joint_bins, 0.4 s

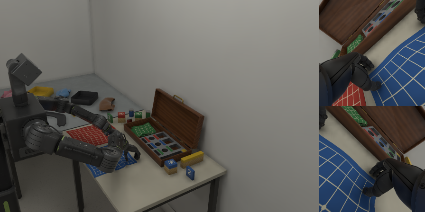R joints 63 32 -87 93 30 -67 74, 570 -92 13, 1 0 -100, 100 0 1, 41, tips 12 12 105, 18 66 106, 3 66 105, -10 66 102, -23 68 92. L joints 62 33 -86 94 30 -66 73, 568 102 13, 1 0 -100, -100 0 -1, 42, tips 13 -12 104, 18 -66 105, 4 -66 105, -11 -66 102, -23 -68 92. Torso joints 714. Base. Camera -119 -1412 1048, 50 75 -42, 84 -55 2

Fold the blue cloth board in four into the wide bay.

128 128 128 127 128 129 128 92 128 133 127 128 123 128 128 126 128 128 126 128 128 125 128 128 128 128 128 128 128 128 93 129 122 126 128 133 127 128 132 127 128 131 128 128 130 128 128 128 128 128
